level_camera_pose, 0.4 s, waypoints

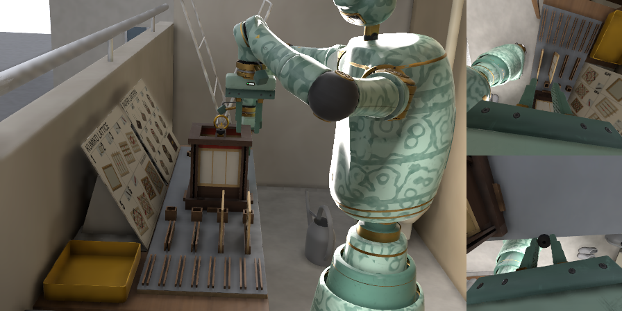R 66 548 1769, 0 100 0, -16 0 99, 23. L 48 335 1265, -1 100 1, -100 -1 1, 30. Base. Camera 1415, 1 31 95, 100 -4 0
R516637692500600500484500599023 L512584566499600501400499501030 B500500500

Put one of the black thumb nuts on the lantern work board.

R516653692500600500500500600019
